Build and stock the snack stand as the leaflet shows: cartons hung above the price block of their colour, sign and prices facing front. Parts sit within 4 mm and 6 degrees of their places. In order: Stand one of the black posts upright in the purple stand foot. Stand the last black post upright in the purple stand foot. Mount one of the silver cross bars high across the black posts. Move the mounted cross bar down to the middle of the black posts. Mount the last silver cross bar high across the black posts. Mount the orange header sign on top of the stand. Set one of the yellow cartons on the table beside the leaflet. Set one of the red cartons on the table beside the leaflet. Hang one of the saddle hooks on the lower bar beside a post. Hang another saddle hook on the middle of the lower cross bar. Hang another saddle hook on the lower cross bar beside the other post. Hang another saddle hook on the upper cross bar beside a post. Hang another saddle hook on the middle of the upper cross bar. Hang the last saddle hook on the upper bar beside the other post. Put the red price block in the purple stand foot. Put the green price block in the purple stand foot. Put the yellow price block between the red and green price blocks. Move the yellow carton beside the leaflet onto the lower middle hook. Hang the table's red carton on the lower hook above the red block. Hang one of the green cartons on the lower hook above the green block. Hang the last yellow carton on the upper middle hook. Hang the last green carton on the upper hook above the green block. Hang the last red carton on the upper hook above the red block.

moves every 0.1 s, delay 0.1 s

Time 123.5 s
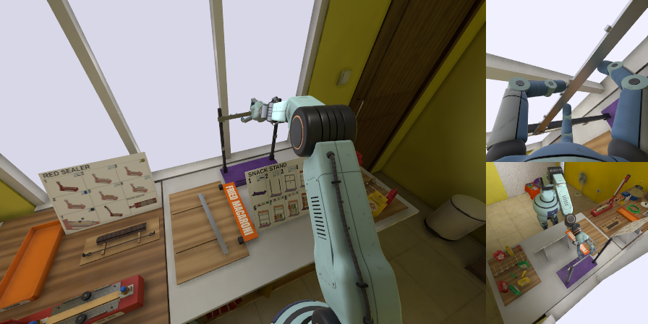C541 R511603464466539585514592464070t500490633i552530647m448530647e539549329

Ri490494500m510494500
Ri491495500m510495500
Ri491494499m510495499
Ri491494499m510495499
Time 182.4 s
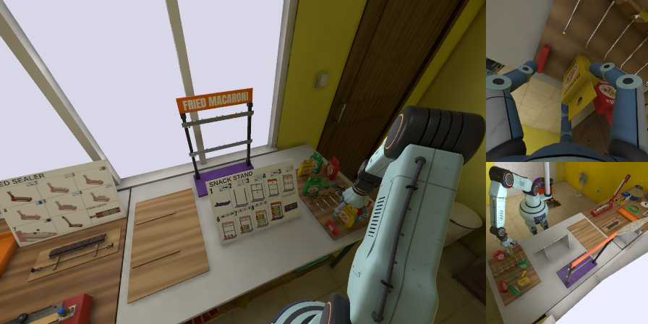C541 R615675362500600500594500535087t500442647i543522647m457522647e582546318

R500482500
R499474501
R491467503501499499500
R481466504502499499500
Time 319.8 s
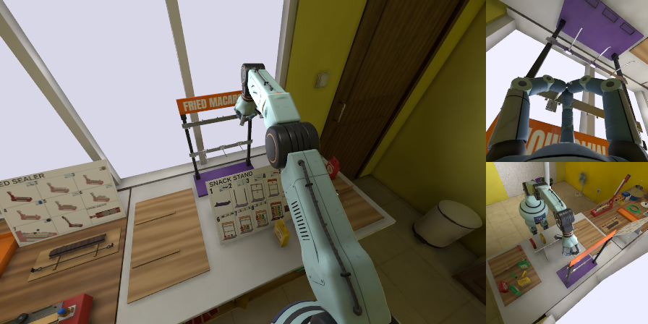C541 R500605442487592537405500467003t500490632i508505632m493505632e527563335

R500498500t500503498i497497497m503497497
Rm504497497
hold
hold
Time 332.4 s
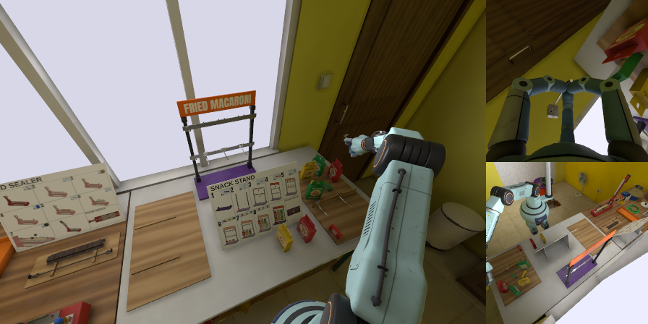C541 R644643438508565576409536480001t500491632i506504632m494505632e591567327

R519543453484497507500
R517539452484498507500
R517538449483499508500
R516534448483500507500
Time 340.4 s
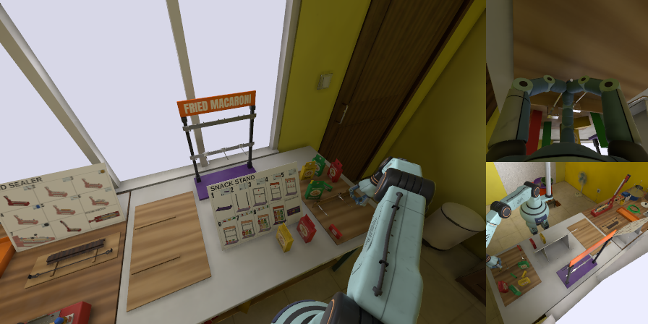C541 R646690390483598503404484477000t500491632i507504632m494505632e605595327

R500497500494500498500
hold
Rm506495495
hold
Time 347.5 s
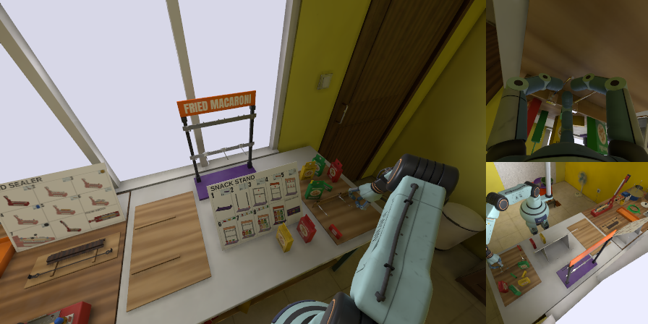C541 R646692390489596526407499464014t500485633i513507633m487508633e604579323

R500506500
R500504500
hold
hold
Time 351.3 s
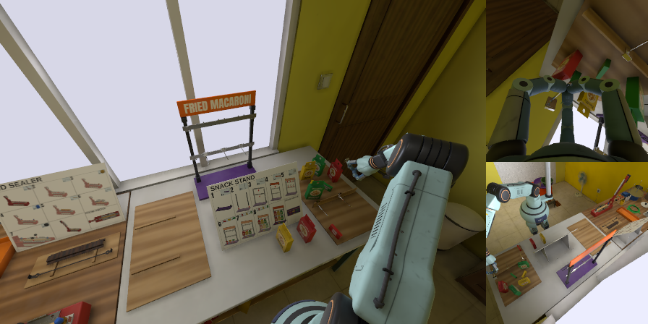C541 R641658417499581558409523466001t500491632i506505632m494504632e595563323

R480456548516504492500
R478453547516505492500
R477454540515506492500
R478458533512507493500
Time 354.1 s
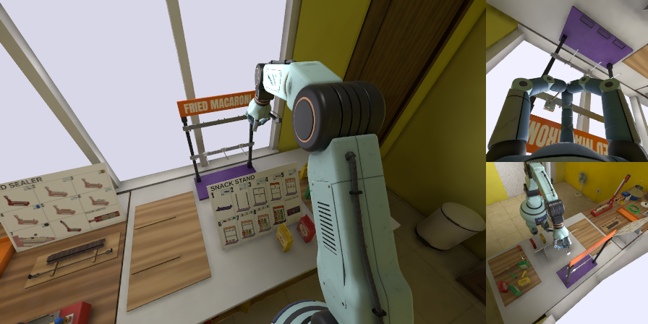C541 R511601424488592537406501465001t500490633i507505632m493504632e534535316

R488505525506499503500
R495504516504500502500
R499501507
hold
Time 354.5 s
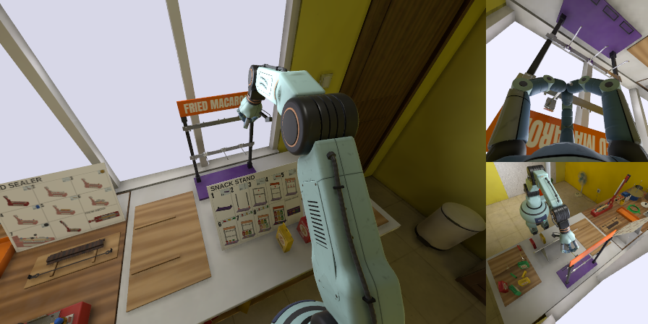C541 R503602433482589542407499463001t500490633i507505632m493504632e532542321

R500500501501500501500
hold
hold
hold
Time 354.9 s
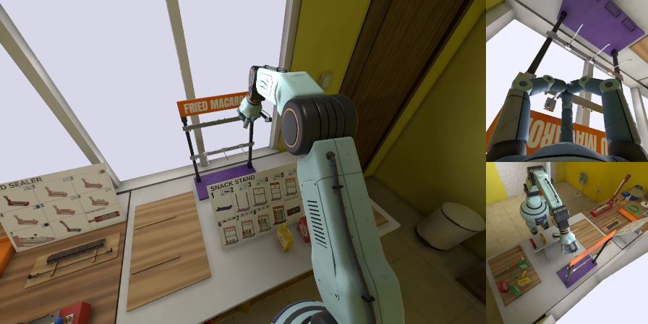C541 R503602434481588543407498463001t500490633i507505632m493504632e532542322

R499502502500500498500
R499504503499501497500
R498506503t500505496m501496497
R499506502
R500505501
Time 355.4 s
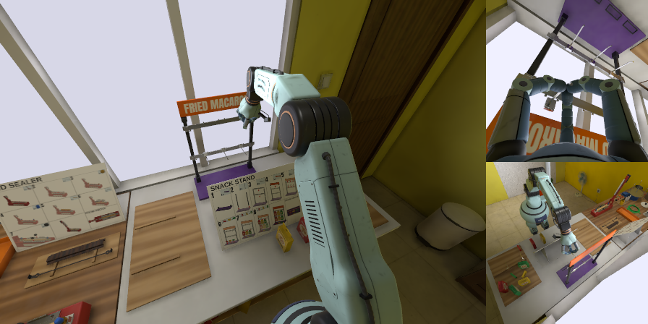C541 R503604435484589542407500463001t500490633i507505632m493504632e531544323

R500504501
hold
R500501501
R499501502
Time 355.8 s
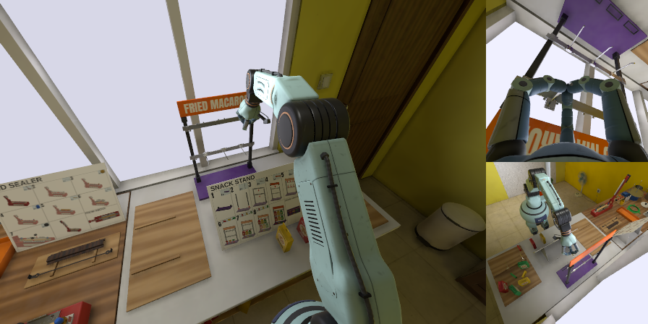C541 R503606435484589542407500463001t500490632i507505632m493504632e531544324

R499500502
R499500502
R499500502
R499500503
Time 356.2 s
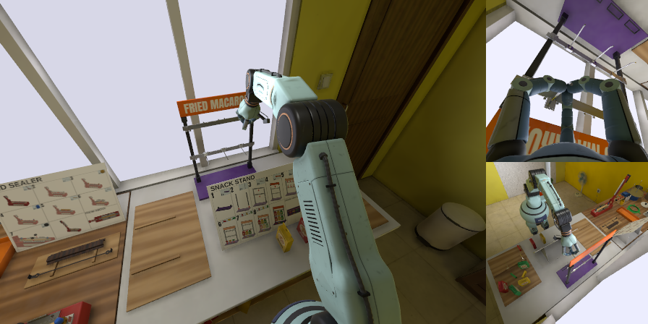C541 R502606436484589542407500463001t500490632i507505632m493504632e531545324

R499499503500499500500
R500499502498498499500
R501498501495498498500
R500497500493501497500
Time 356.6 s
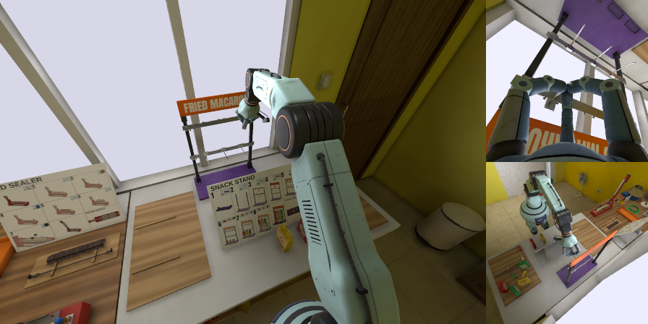C541 R502605437483590541407500462001t500490632i507505632m493504632e530548326

R498497499493504497500
R499497498494502497500
R501497498494499498500
R502498498495499498500
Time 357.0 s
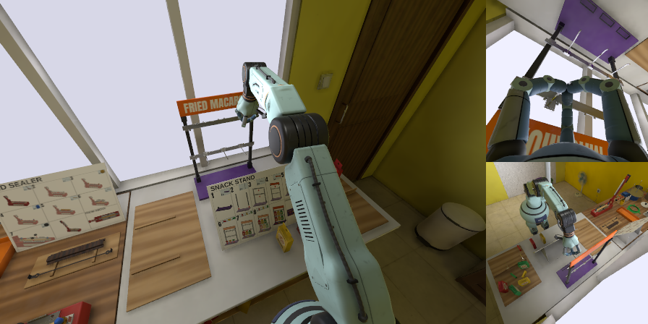C541 R502604436488594532407501464001t500490632i507505632m493504632e528557332

R501500499497499499500
hold
R500499499499500500500
hold
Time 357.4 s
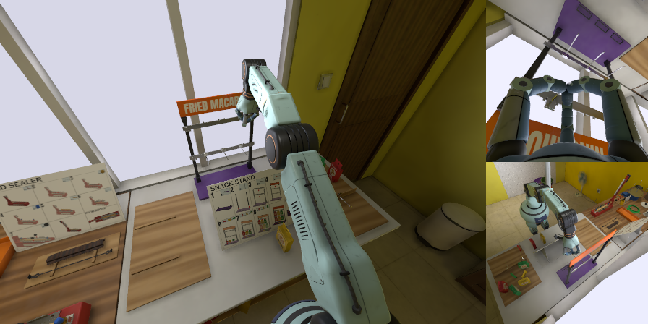C541 R502604436489596527407500463001t500490632i507505632m493504632e528564336

hold
hold
R500500500
hold
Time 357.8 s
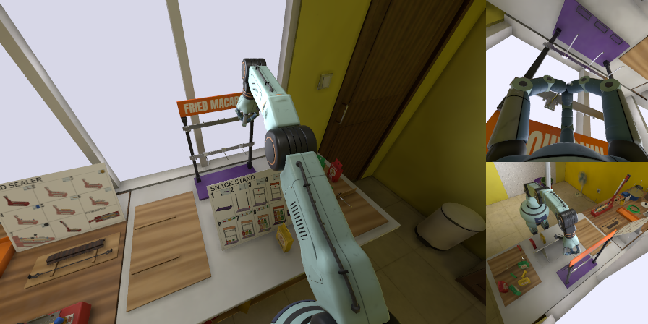C541 R502603435489596527407500463001t500490632i507505632m493504632e527566337

hold
hold
Rt500504498m502496496
R500501500
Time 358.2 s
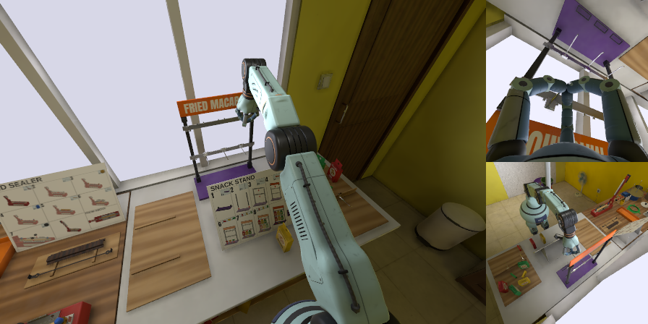C541 R502603436489596527407500463001t500490632i507505632m493504632e527566337

R500503500499500499500
R500503500
R500505501
R500503500
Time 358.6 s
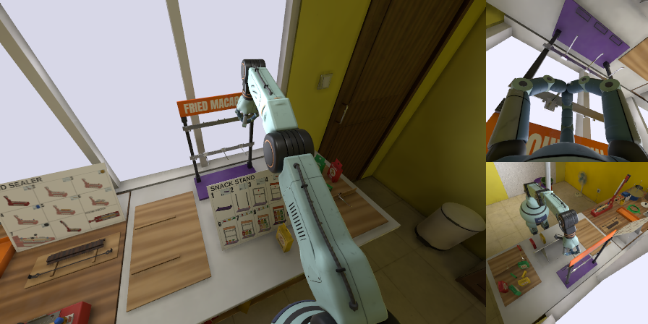C541 R502605435490596526407500463001t500490632i507505632m493504632e527569338

R500503500
R500504500
R500505500
R500502500
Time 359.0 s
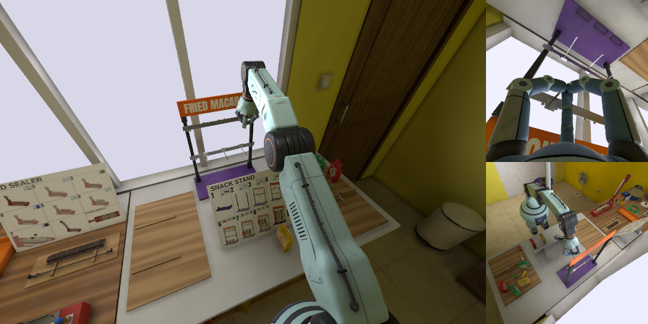C541 R502606436490596526407500463001t500490632i507505632m493504632e527567337

hold
hold
Rt500503499i500498500m501497498
Rt500501500i500499500m500499500
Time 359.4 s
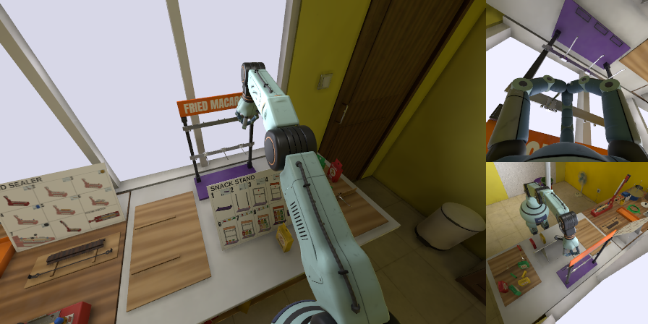C541 R502607436490596526407500463001t500490632i507505632m493504632e527566337

Rt500498500i502501500m498501500
Rt500496500i504502500m496502500
Rt500495499
Rt500497500i504502500m496502500
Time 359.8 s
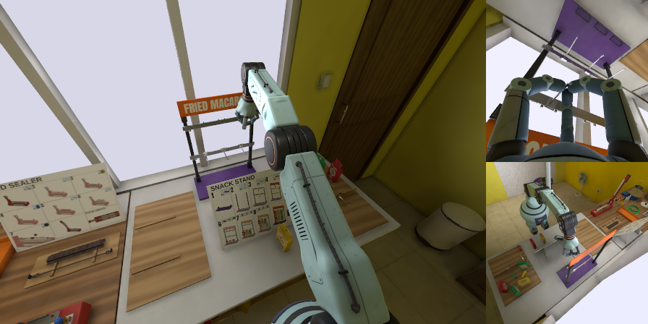C541 R502607436490596526407500463005t500488633i508506632m491506632e527566337

Rt500499500
hold
Ri502500500
hold
R501499499
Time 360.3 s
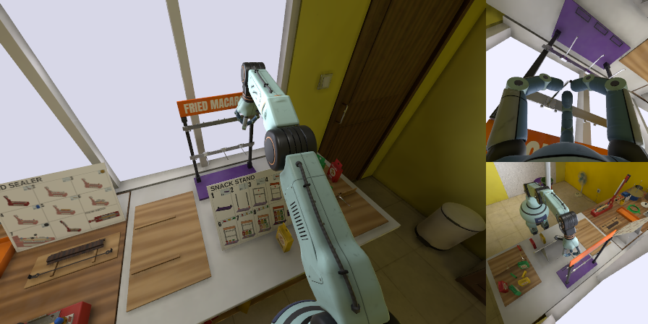C541 R502607436490596526407500463013t500485632i512508632m488507632e527566337

R501496498
R502492495
R504487490
R511484484499501499500
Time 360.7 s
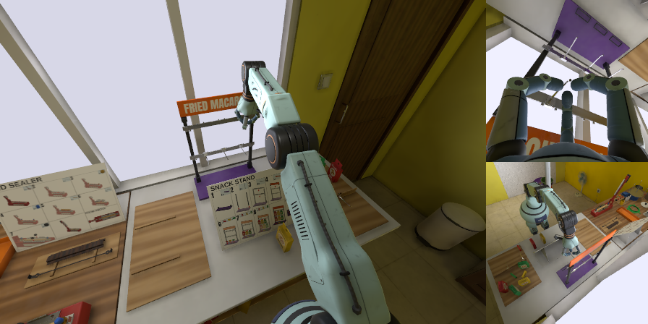C541 R503605435490596526407500463013t500485632i513508632m488508632e528563335

R524488479499504497500
R538496483501508494500
R553503496504511491500
R562508510506514489500
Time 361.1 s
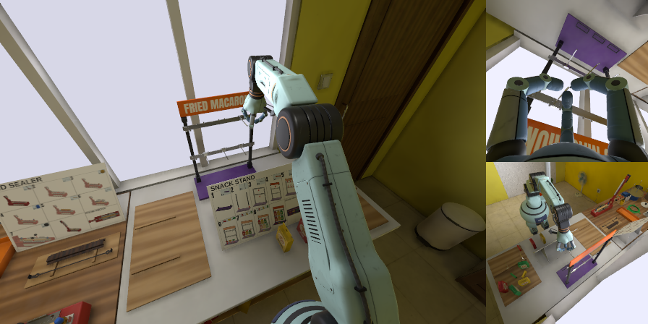C541 R513601427496596527405505469013t500485632i513508632m488508632e532546326

R567510519508514487500
R566509522510513487500
R565507522512512487500
R565505522513511487500
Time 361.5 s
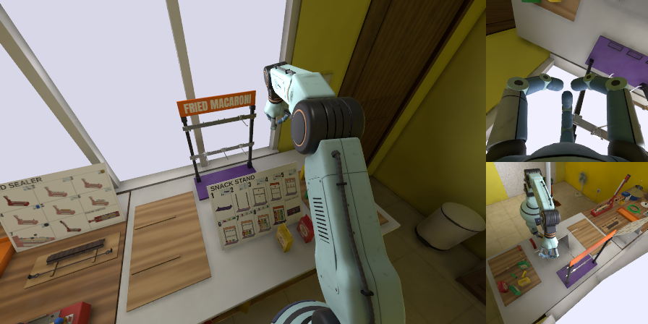C541 R542604434518592536403524489013t500485632i513508632m488508632e538544325

R568504522513509486500
R568503522514507486500
R567502521515506486500
R568501520515504487500
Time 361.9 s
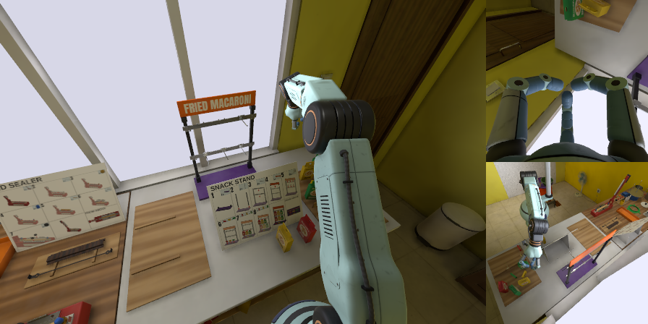C541 R571606443540578548409542508013t500485632i513508632m488508632e545546327

R568502519515500487500
R568504517515497487500
R564509514513494489500
R557514509510491492500
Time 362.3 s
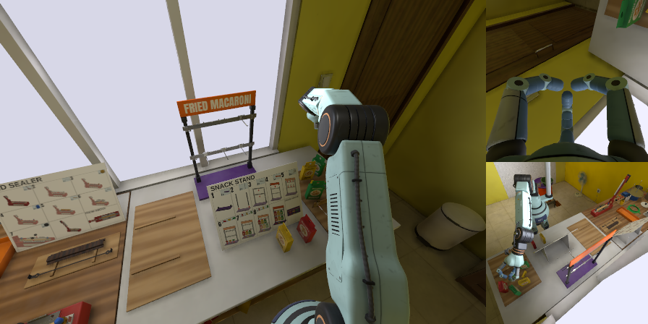C541 R600606451553558562418555519013t500485632i513508632m488508632e555549329

R546518504507489495500
R535522499503489498500
R528526494500489500500
R524530489498489502500
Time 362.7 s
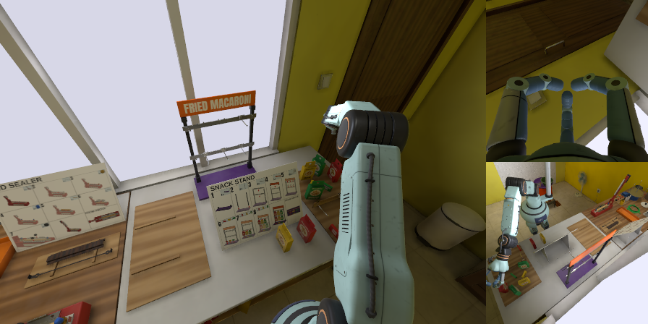C541 R620613453547548574420559513013t500485632i513508632m487508632e566553329

R521535483495489504500
R518538477493490506500
R516542470490490507500
R513545463487491509500
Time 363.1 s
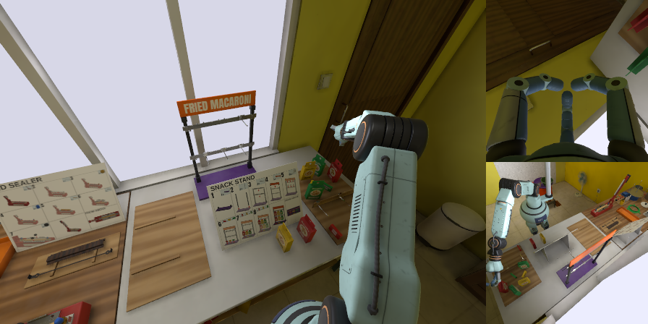C541 R629628446533555577416555497013t500485632i513508632m487508632e576555327

R512548456485492510500
R510548451484493511500
R508545448483495511500
R506544444482496511500
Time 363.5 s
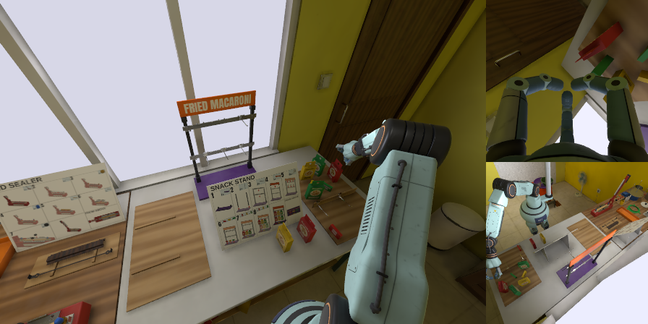C541 R633648428515573567411540477013t500485632i513508632m487508632e585556324

R505542443482497511500
R503540443482498511500
R501539443482499510500
R500540449483500509500
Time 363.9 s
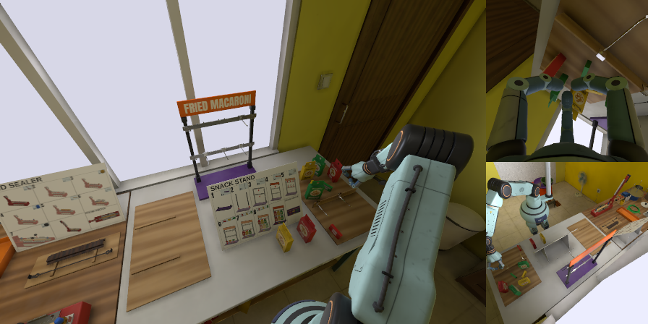C541 R635667403499589546408517465013t500485632i513508632m487508632e592558321

R498543463487500507500
R497541478492500504500
R498529491496500502500
R499515498
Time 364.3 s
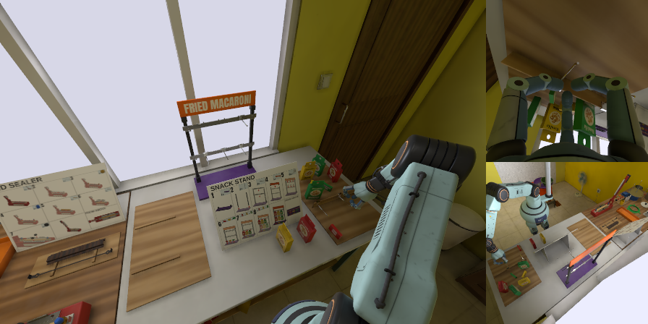C541 R634685385489595529407500464013t500485632i513508632m487508632e598565321

R500506500
hold
hold
hold
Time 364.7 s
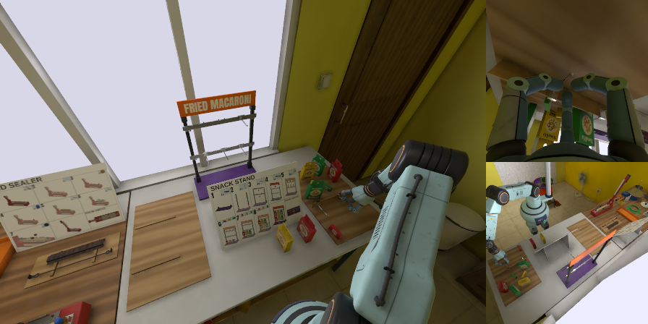C541 R634689385488595528407499464013t500485632i513508632m487508632e599568322

hold
R500505501
R500509501
R500510500
R500509500
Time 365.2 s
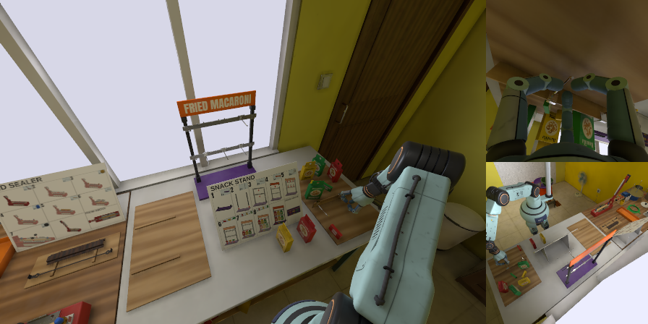C541 R634691385488595528407499464013t500485632i513508632m487508632e599569323

R500507500
R500504500
hold
hold
